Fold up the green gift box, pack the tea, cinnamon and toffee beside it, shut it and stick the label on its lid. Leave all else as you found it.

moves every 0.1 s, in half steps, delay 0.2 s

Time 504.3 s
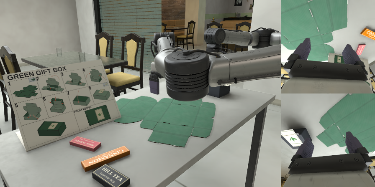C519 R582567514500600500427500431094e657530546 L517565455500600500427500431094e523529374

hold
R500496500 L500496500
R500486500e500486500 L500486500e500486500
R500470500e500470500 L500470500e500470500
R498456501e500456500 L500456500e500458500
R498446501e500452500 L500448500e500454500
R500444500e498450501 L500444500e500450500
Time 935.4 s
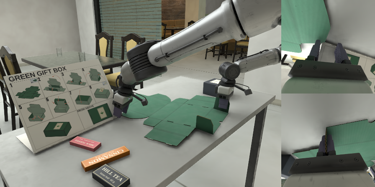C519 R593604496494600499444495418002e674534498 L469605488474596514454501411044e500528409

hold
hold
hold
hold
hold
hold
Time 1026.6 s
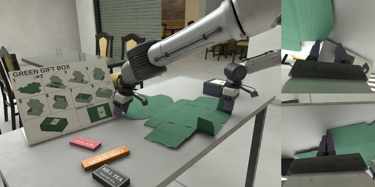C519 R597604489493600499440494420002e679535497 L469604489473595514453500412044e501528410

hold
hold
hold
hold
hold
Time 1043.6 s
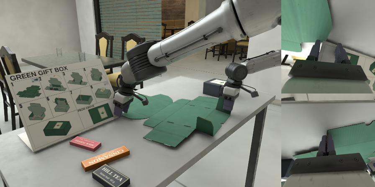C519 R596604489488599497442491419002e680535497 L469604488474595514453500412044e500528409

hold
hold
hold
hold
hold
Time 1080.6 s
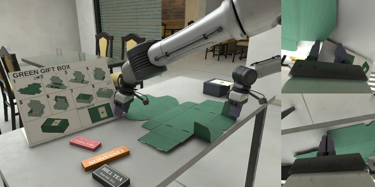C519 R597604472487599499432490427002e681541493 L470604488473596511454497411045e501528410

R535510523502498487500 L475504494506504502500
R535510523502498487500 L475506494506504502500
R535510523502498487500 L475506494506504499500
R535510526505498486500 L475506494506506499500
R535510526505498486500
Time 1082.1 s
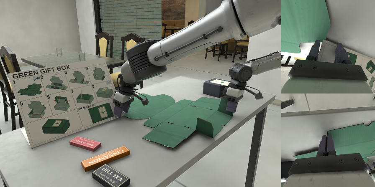C519 R598603484487599498439490421002e683536496 L470604488474596513448497414046e500527409

L474508491506502499500
hold
hold
hold
hold
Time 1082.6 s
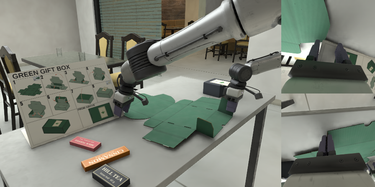C519 R598603485486599497439489421002e683536496 L470604488474596513448497415046e500527409

hold
hold
hold
L474508491
hold
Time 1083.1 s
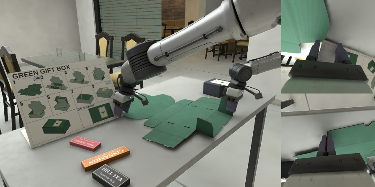C519 R598603485486599497439490421002e683536496 L470604488474596514447498415046e500527409

hold
hold
hold
hold
hold
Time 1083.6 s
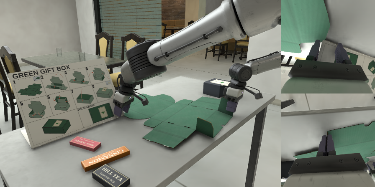C519 R598603485486599498439490421002e683536496 L470604488474596514447498415046e500527409

hold
hold
hold
hold
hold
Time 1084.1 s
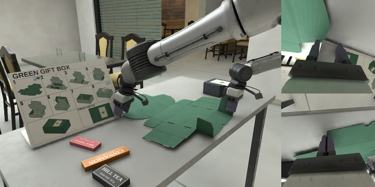C519 R598603485486599498439490421002e683536496 L470604488474596514447498415046e500527409

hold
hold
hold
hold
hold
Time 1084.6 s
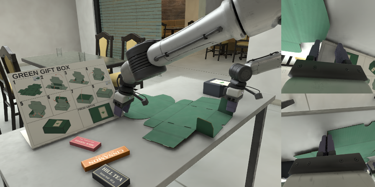C519 R598603485486599498439490421002e683536496 L470604488474596514447498415046e500527409

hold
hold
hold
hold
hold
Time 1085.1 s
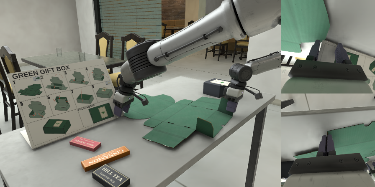C519 R598603485486599498439489421002e683536496 L470604488475596514447498415046e500527409

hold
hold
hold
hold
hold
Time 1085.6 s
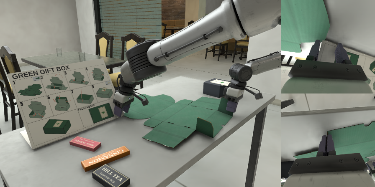C519 R598603485486599498439490421002e683536496 L470604488475596514447498415046e500527409

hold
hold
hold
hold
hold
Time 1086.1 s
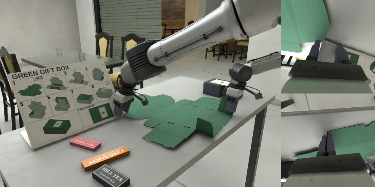C519 R598603485486599498439490421002e683536496 L470604488475596514447498415046e500527409

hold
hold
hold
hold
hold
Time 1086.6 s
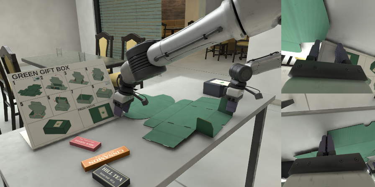C519 R598603485486599497439489421002e683536496 L470604488474596514447498415046e500527409

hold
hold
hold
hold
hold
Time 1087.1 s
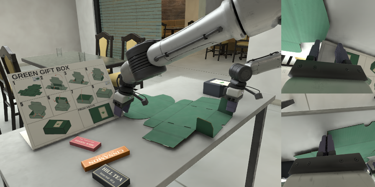C519 R598603485487599498439490421002e683536496 L470604488475596514447499415046e500527409

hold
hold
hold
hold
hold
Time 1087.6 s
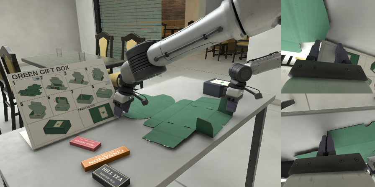C519 R598603485486599498439490421002e683536496 L470604488475596514447499415046e500527409

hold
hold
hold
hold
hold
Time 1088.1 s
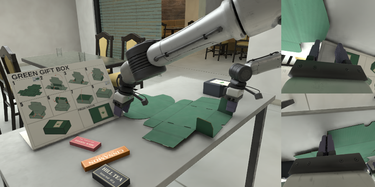C519 R598603485486599498439489421002e683536496 L470604488475596514447499415046e500527408

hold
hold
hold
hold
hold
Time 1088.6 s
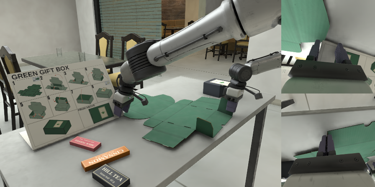C519 R598603485486599498439490421002e683536496 L470604488475596514447499415046e500527409

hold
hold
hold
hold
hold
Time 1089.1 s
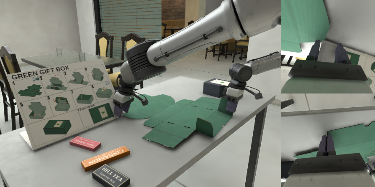C519 R598603485486599498439489421002e683536496 L470604488475596514447499415046e500527409

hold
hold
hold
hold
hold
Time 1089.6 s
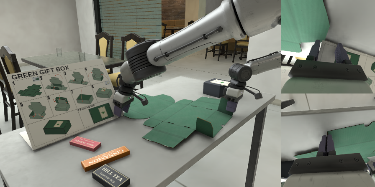C519 R598603485486599498439490421002e683536496 L470604488475596515447499415046e500527408

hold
R535510496 L476508492506496502500
R533510492502504487500 L476508492509492502500
R531512488e500498503 L478508493510488500500
R529510487501504486500 L479510495510486497500
